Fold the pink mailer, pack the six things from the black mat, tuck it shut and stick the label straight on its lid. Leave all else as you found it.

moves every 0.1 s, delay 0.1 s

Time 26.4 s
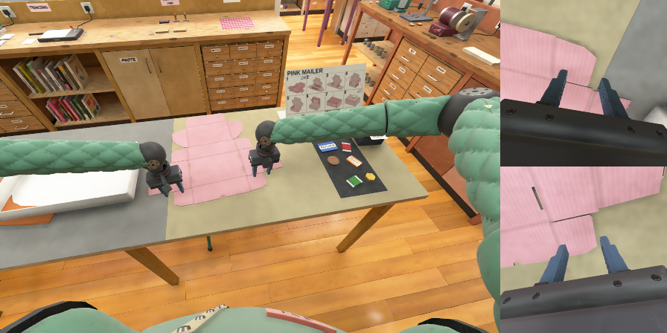C550 R513678387493600498597507525050e625574346 L428678365507600502403507475050e325568309 E502550

R502512499 L501512499
R501509498 L501509498
R500504499 L501504499
hold
R501499499
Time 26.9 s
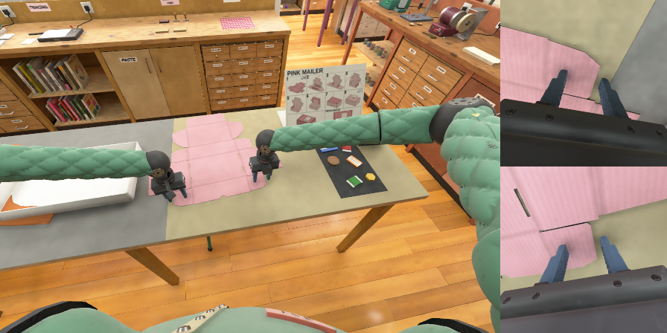C550 R513686387493600498597507525050e624579345 L428686365507600502403507475050e327572311 E502550

hold
hold
R501500499 L500500499
R501501499 L500501499
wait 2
R496500497 L507500501
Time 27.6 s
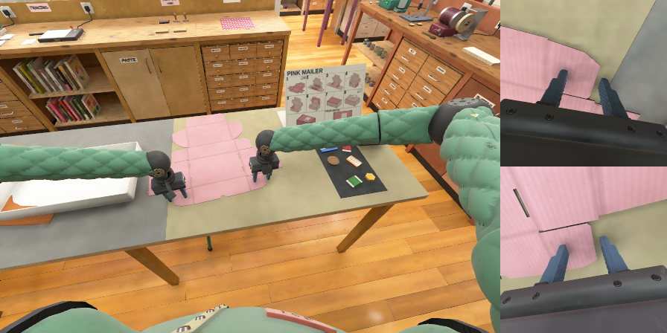C550 R513686387493600498597507525050e624579346 L428686366507600502403507475050e327572311 E502550

R491500496 L512500502
R492500496500500499500 L511500502500500501500
R496499497501500498500
R498497498501500497500 L504497500500501503500
R498494497502500495500e486495508 L504493499499500505500
